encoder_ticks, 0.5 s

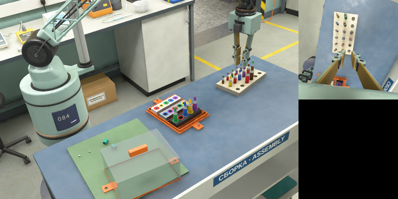R joints -57 49 74 0 59 -42, 538 783 167, -1 -2 -100, 99 16 -1, 26. Torso joints 146. Base. Camera 1498 -285 930, -72 41 -56, 54 83 -9
1398,2603,2886,2045,2715,1568,26,146,0,0,2048

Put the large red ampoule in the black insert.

1375,2661,2795,2046,2734,1583,26,146,0,0,2048
